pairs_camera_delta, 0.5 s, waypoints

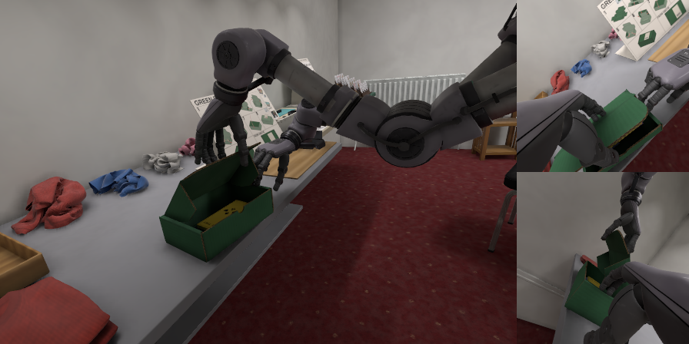R 22 31 786, -30 95 -2, -66 -22 -72, 71, tips 15 4 124, 24 90 126, 5 90 125, -11 40 66, -27 38 60. L -54 -27 631, 24 94 24, 73 0 -69, 62, tips 16 -17 127, 25 -95 127, 5 -94 126, -15 -92 122, -39 -99 105. Base. Camera 1150, -11 -93 -36

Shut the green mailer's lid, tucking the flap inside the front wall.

R: position x=+3 y=+6 z=+3 rotation rx=+0.5 ry=+0.6 rz=-1.1 grip=-15 thumb thumb_x=+0 thumb_y=+0 thumb_z=+0 index index_x=+0 index_y=-1 index_z=+0 middle middle_x=+0 middle_y=-10 middle_z=+0 ring ring_x=+0 ring_y=+0 ring_z=+0 little little_x=+0 little_y=+0 little_z=-1 | L: position x=+5 y=+4 z=-1 rotation rx=-2.7 ry=+1.6 rz=-2.9 grip=+22 thumb thumb_x=-1 thumb_y=+22 thumb_z=-3 index index_x=+0 index_y=-3 index_z=-2 middle middle_x=+0 middle_y=-4 middle_z=+0 ring ring_x=+0 ring_y=-6 ring_z=-1 little little_x=+1 little_y=+4 little_z=+2 | base forward=+0 left=+0 turn_left=+0.0
